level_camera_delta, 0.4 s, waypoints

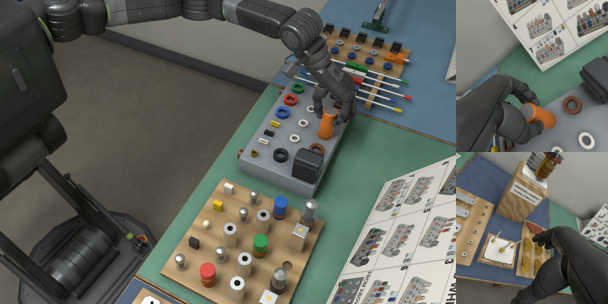R -328 560 100, 0 100 0, 72 0 -70, 96, tips 15 -12 123, 21 106 124, 4 106 125, -13 107 122, -28 104 102. L 235 699 689, 0 100 -1, -88 0 47, 24, tips 15 -26 124, 24 -64 125, 6 -67 125, -10 -43 56, -22 -42 51. Base. Camera 807, 0 77 64, 100 1 0

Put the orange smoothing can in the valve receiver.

R500500500500500500500 L500500501500500500501t500501500i500498500m500498500r500500500l500500500 B500500500
